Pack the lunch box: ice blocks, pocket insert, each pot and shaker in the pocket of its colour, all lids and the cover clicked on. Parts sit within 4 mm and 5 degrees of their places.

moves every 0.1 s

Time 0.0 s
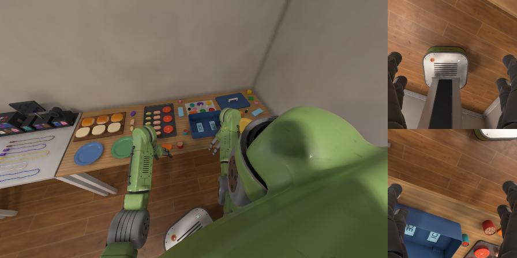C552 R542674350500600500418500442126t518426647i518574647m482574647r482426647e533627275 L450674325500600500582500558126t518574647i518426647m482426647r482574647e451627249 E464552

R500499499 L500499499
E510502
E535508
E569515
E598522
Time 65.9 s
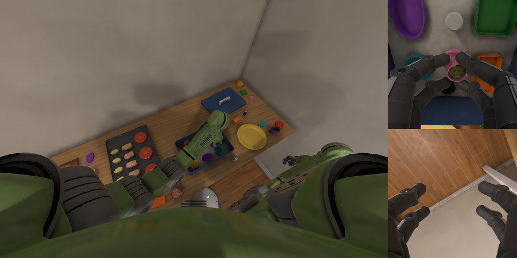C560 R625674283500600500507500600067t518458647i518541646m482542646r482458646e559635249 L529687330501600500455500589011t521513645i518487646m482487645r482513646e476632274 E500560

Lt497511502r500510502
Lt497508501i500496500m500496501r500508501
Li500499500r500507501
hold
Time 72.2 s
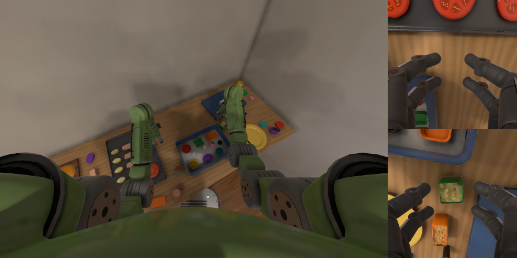C560 R550683366500600500439501580055t518464647i518535647m482535647r482465647e549630289 L446675331501600500455500589030t519523646i518477647m482477647r482523647e449631256 E500560

hold
hold
hold
hold
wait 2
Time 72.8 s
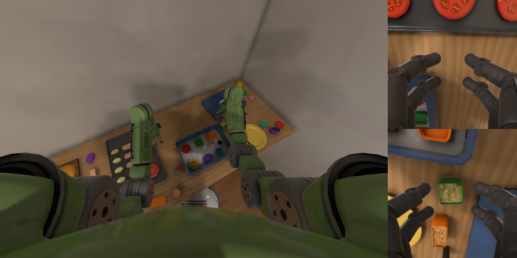C560 R550684366500600500439500580055t518464647i518535647m482535647r482465647e549630289 L446675331501600500455500589030t519523646i518477647m482477647r482523647e449631256 E500560

R501499499 L501499500
hold
hold
hold
R503506500
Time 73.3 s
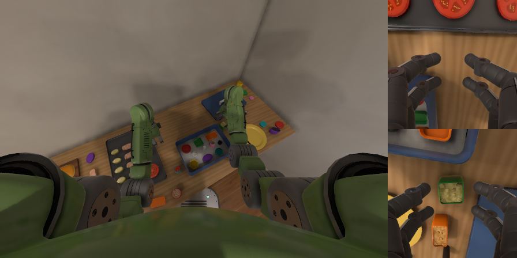C560 R550684366500600500439500580055t518464647i518535647m482535647r482465647e549630289 L446675331501600500455500589030t519523646i518477647m482477647r482523647e449631256 E500560

R505514501500499500500
R506521502
R505523502500499500500
R503520500
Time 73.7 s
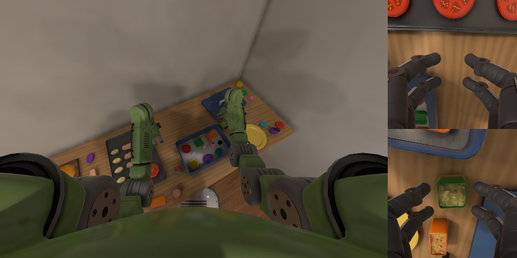C560 R552691367500600500439500579055t518464647i518535647m482535647r482465647e550631290 L446675331501600500455500589030t519523646i518477647m482477647r482523647e449631256 E500560

R502514499
R501506499
R500502499
hold
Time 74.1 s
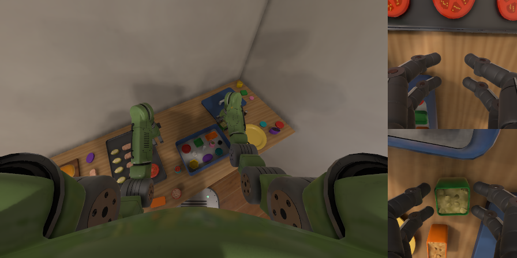C560 R553695367500600500438500579055t518464647i518535647m482535647r482465647e550631290 L446675331501600500455500589030t519523646i518477647m482477647r482523647e449631256 E500560

Rt500503500i500497500m500497500r500503500
Rt500509500i500492500m500492500r500508500
Rt500506500i500495500m500496500r500505500
Rt500504499i500493499m500493499r500507499
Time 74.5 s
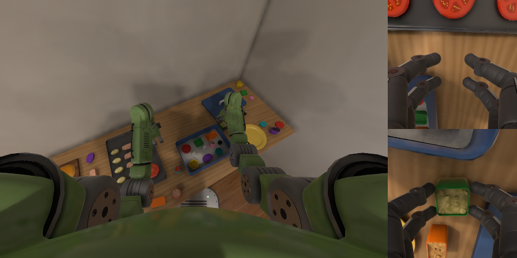C560 R552695367500600500438500579044t518470647i518530647m482530647r482470646e550631290 L446675331501600500455500589030t519523646i518477647m482477647r482523647e449631256 E500560

Rt500507498i500488497m500488497r500511497
Rt500509498i500486497m500485497r500514497
Rt500509498m500487497
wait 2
R500489499
R499479498500498500500
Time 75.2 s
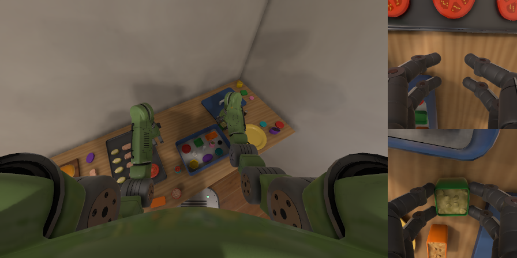C560 R552694367500600500438500579041t518471646i518528646m482528646r482471646e550631290 L446675331501600500455500589030t519523646i518477647m482477647r482523647e449631256 E500560

R498470498500492500500
R497467497500487500500
R496466496500484500500
R495469496500483500500
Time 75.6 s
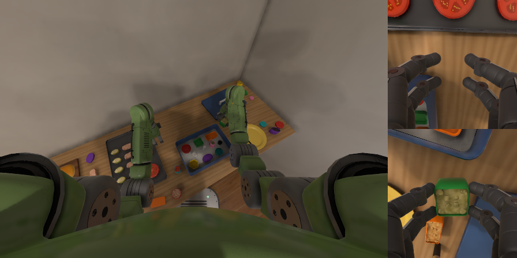C560 R551681366500600500427500568041t518471646i518528646m482528646r482471646e550630289 L446675331501600500455500589030t519523646i518477647m482477647r482523647e449631256 E500560

R494475495499482500500
R492480493499482500500
R489484490499482499500
R485486488500482500500
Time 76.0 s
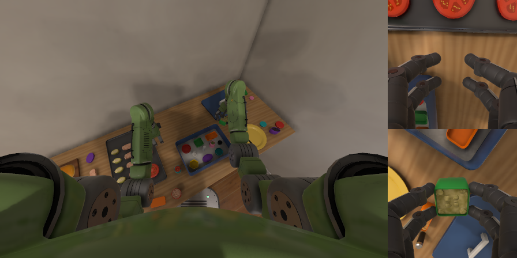C560 R548673364500600500412500548041t518471646i518528646m482528646r482471646e548628288 L446675331501600500455500589030t519523646i518477647m482477647r482523647e449631256 E500560

R482488486500481500500
R479490483500481500500
R475491480499482500500
R472493478499482500500
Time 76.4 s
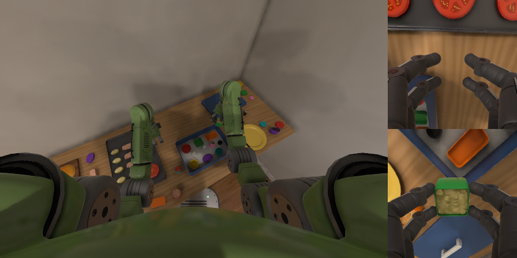C560 R540669358501600500403500523041t518471646i518528646m482528646r482471646e545628283 L446675331501600500455500589030t519523646i518477647m482477647r482523647e449631256 E500560

R469496476500482500500
R468498475500482500500
R469499475499482500500
R471499477499481500500
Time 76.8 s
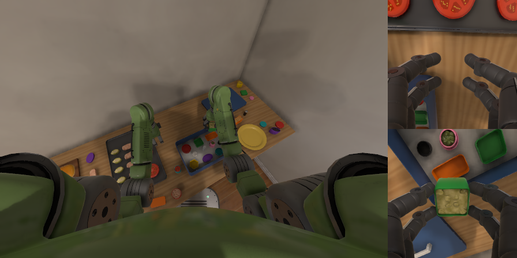C560 R527668348501600500400501497041t518471646i518528646m482528646r482471646e542628276 L446675331501600500455500589030t519523646i518477647m482477647r482523647e450631256 E500560

R472499478500481501500
R472499479500482501500
R471501477499482500500
R471502477499483500500
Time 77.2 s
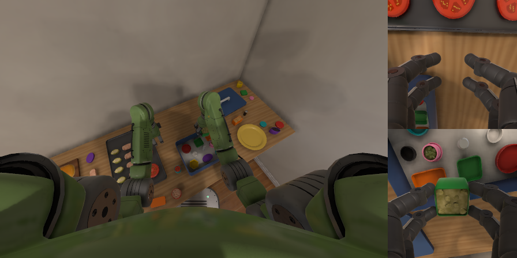C560 R515668339501600500404501471041t518471646i518528646m482528646r482471646e539629270 L446675331501600500455500589030t519523646i518477647m482477647r482523647e449631256 E500560

R477505481500485500500
R485506488500488501500
R493505493500493501500
hold
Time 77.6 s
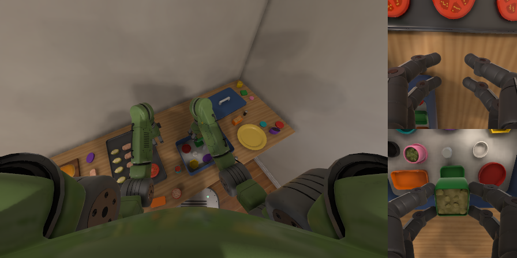C560 R508670334501600500411501455041t518471646i518528646m482528646r482471646e538630267 L446675331501600500455500589030t519523646i518477647m482477647r482523647e450631257 E500560

hold
hold
R502508499
R502518499
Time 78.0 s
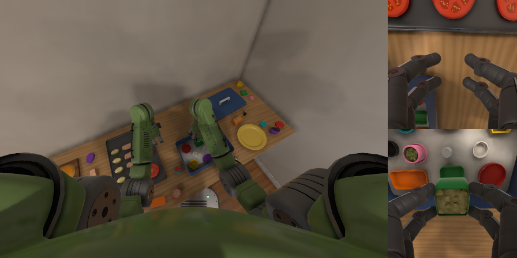C560 R508671334500600500411500455041t518471646i518528646m482528646r482471646e538631267 L446675331501600500455500589030t519523646i518477647m482477647r482523647e450631256 E500560

R502526499
R501529499
R501526500
R500521499
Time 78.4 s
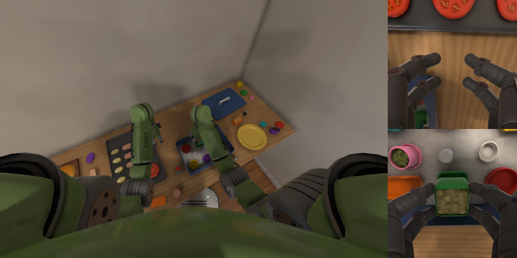C560 R508683334501600500411500455041t518471646i518528646m482528646r482471646e539636265 L446675331501600500455500589030t519523646i518477647m482477647r482523647e450631256 E500560

R500514499
R500510498t500506499i500491498m500491498r500510498
R501505499t500502499i500497499m500497499r500503499
Rt500499500i500501500m500501500r500499500
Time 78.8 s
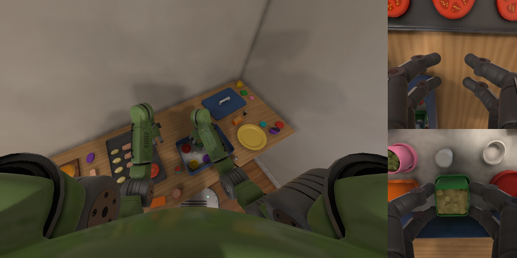C560 R508687334500600500411500455042t518471646i518529646m482529646r482471646e539637264 L446675331501600500455500589030t519523646i518477647m482477647r482523647e450631256 E500560

Rt500499500i500501500m500501500r500499500
Rt500498500i500502500m500501500r500498500
Rt500498500i500502500m500502500r500498500
Rt500497500i500503500m500503500r500497500
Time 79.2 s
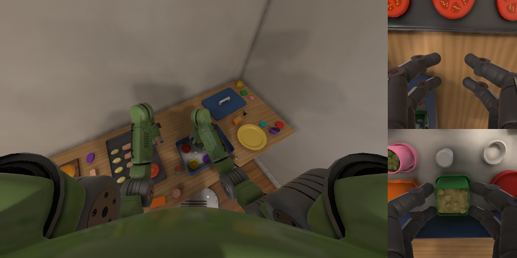C560 R508687334500600500411500455046t518469646i518531646m482531646r482469646e539637264 L446675331501600500455500589030t519523646i518477647m482477647r482523647e450631256 E500560

Rt500498500i500502500
Ri500502500
R500500499m500501500
hold
Rm500501500
Rt500499500
R500498499
R501490499
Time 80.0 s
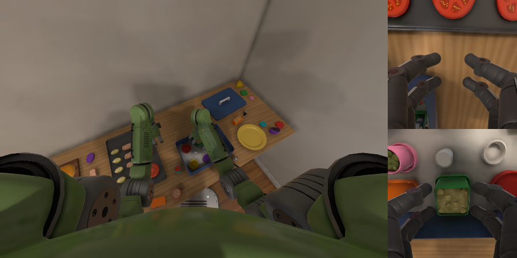C560 R508687334500600500411500455051t518466646i518533646m482534646r482467646e539637264 L446675331501600500455500589030t519523646i518477647m482477647r482523647e450631256 E500560

R503482500t500499500i500502500m500502500r500498500
R512475507500499500500
R523473514t500497500i500503500m500503500r500497500
R534481521500499500500
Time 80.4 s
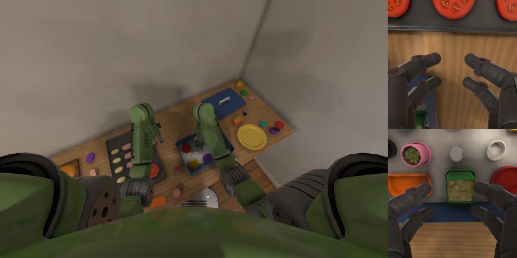C560 R513678337500600500411500454054t518465646i518535646m482535646r482465646e540634267 L446675331501600500455500589030t519523646i518477647m482477647r482523647e450631257 E500560

R541492525500499500500t500497500i500503500m500503500r500497500
R545498528500499500500t500498500i500503500m500503500r500497500
R546499528500499500500t500498500i500503500r500497500
R545500527500498499500t500497500i500503500m500503500r500497500
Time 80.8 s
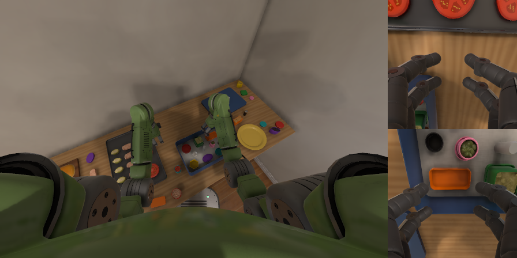C560 R530677348499600500412499453060t518462646i518538646m482538646r482462646e544631274 L446675331501600500455500589030t519523646i518477647m482477647r482523647e449631256 E500560

R544500527e511489522 Le500501501
R544501527t500497500i500503500m500503500r500497500
R544502527501499500500m500503500r500497500
R544505527t500496500i500504500m500504500r500496500
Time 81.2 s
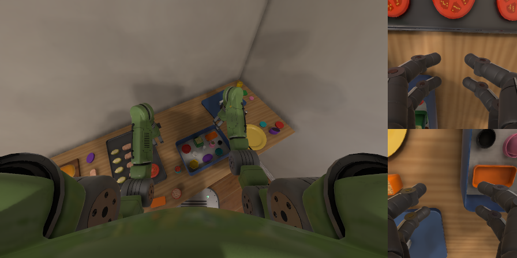C560 R548678359500600499413499451067t518459646i518541646m482541646r482459646e549628283 L446675331501600500455500589030t519523646i518477647m482477647r482523647e449632256 E500560

R545506527501499500500t500498500
R545507527501499499500t500496500i500504500m500504500r500496500
R543508527501498499500t500498500m500502500r500498500
R540508525t500496500i500504500m500504500r500496500
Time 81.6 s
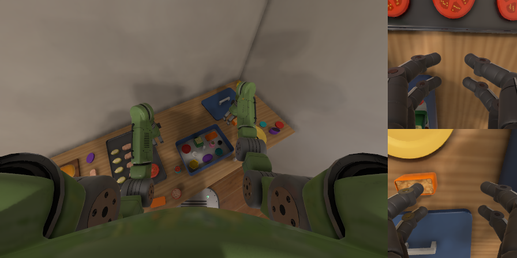C560 R567681370500600499414499449074t518455646i518545646m482545646r482455646e556623294 L446675331501600500455500589030t519523646i518477647m482477647r482523647e449632256 E500560

R536508522t500498500i500502500m500502500r500498500
R526506516t500497500i500503500m500503500r500497500
R516504510
R507502504501499500500t500499500
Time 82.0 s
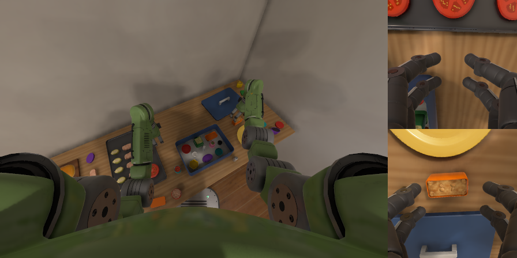C560 R578684377500600499414499449080t518452646i518548646m482548646r482452646e562617302 L446675331501600500455500589030t519523646i518477647m482477647r482523647e449632256 E500560

hold
hold
hold
hold
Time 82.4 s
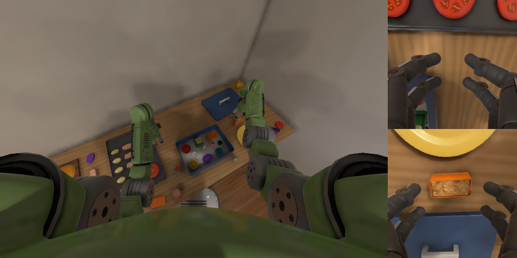C560 R579684378499600500415500448081t518452646i518548646m482548646r482452646e562617303 L446675331501600500455500589030t519523646i518477647m482477647r482523647e449632256 E500560

hold
R499499499
hold
R499499499
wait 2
R500506499
R501513500500499499500
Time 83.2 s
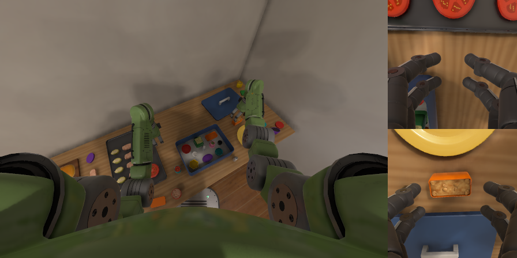C560 R579685378499600500415500448081t518452646i518549646m482548646r482452646e562617303 L446675331501600500455500589030t519523646i518477647m482477647r482523647e449632256 E500560

R502520499500498499500
R502522499
R501519499
R500513499
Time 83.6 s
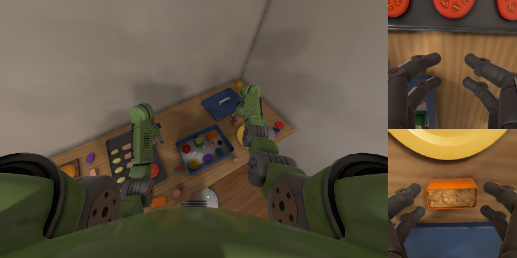C560 R579694378500600500416500446081t518452646i518549646m482548646r482452646e563617304 L446675331501600500455500589030t519523646i518477647m482477647r482523647e449632256 E500560

hold
hold
R500499499
Rt500503500i500497500m500497500r500503500
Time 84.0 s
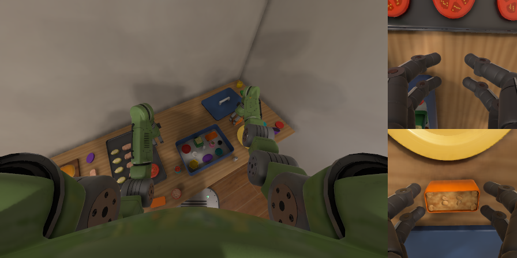C560 R580695378500600500416500446081t518452646i518549646m482548646r482452646e563617304 L446675331501600500455500589030t519523646i518477647m482477647r482523647e449632256 E500560

R500499499500499500500t500509500i500491500m500491500r500509500
Rt500501500i500498500m500498500r500502500
Rt500504500i500493500m500493500r500507500
Rt500509499i500487499m500487499r500513499
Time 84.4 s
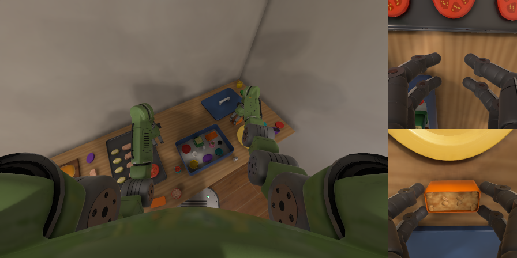C560 R580695378500600500416500446071t518456646i518543646m482543646r482457646e563617304 L446675331501600500455500589030t519523646i518477647m482477647r482523647e449632256 E500560

Rt500512499i500484499m500484499r500515499
hold
hold
Rr500514498
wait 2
R497490497
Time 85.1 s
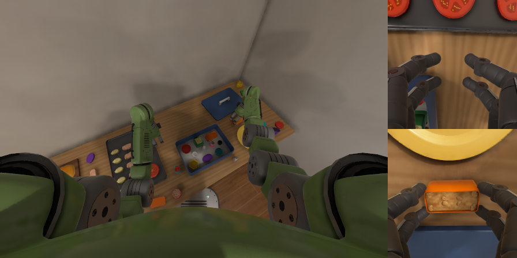C560 R580695378500600500416500446065t519459646i518540647m482540647r482459646e563617304 L446675331501600500455500589030t519523646i518477647m482477647r482523647e449632256 E500560

R493481495
R484473489501501499500
R474469482501502498500
R466469476501503498500
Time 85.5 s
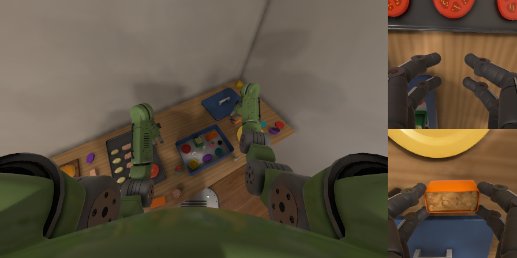C560 R574686375502600501415502447065t519459646i518540647m482540647r482459646e558622297 L446675331500600500455500589030t519523646i518477647m482477647r482523647e449632256 E500560

R462472474501503498500
R460476473500502498500
R458478473500502498500
R458480472500502498500
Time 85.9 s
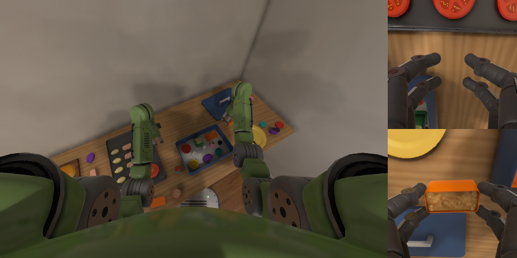C560 R558675365505600503414506450065t519459646i518540647m482540647r482459646e551626287 L446675331501600500455500589030t519523646i518477647m482477647r482523647e449632256 E500560

R457484471500503498500
R456487470500503498500
R456491470500503498500
R458494472501502498500
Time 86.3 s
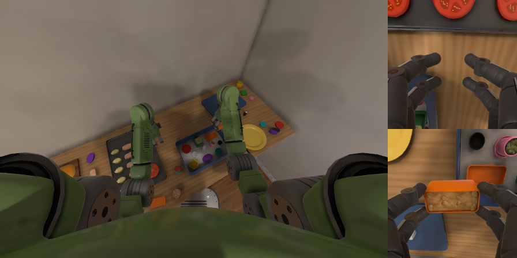C560 R541670353508600504412509454065t519459646i518540647m482540647r482459646e545628277 L446675331501600500455500589030t519523646i518477647m482477647r482523647e449632256 E500560

R462497475500502498500
R472498481
R483499488500501500500
R492500494
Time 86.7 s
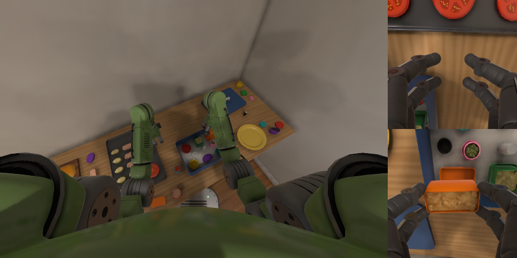C560 R529669346511599505411512455065t519459646i518540647m482540647r482459646e541629271 L446675331501600500455500589030t519523646i518477647m482477647r482523647e450632257 E500560

R498500498500500500500
R500499499
hold
R501501499
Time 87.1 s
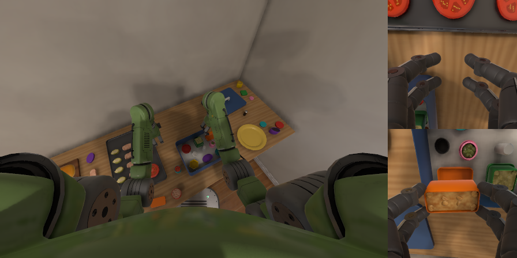C560 R528669345511599505411512455065t519459646i518540647m482540647r482459646e541629271 L446675331501600500455500589030t519523646i518477647m482477647r482523647e449632256 E500560

R502508498
R502517498499500500500
R501526498
R501531499
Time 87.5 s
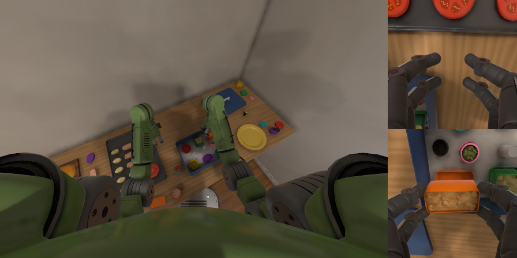C560 R528675345511599504411511455065t519459646i518540647m482540647r482459646e541632271 L446675331501600500455500589030t519523646i518477647m482477647r482523647e450632256 E500560

R501528499
R500520499
R500514499
R500510499t500506499i500490499m500490499r500510499
